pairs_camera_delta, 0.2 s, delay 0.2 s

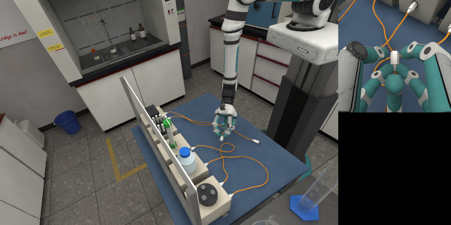R 264 107 850, -18 98 -10, -13 7 99, 24, tips 0 -28 146, 27 -9 147, 5 9 147, 12 -17 93, -10 -2 147. Base. Camera 775, -18 -73 -66

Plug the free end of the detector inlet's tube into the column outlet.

position x=-53 y=-7 z=+25 rotation rx=+5.1 ry=+11.6 rz=+12.5 grip=-3 thumb thumb_x=+0 thumb_y=+0 thumb_z=+0 index index_x=+0 index_y=+0 index_z=+0 middle middle_x=-4 middle_y=-4 middle_z=-3 ring ring_x=+0 ring_y=+0 ring_z=+0 little little_x=+4 little_y=+3 little_z=-3 | base forward=+0 left=+0 turn_left=+0.0
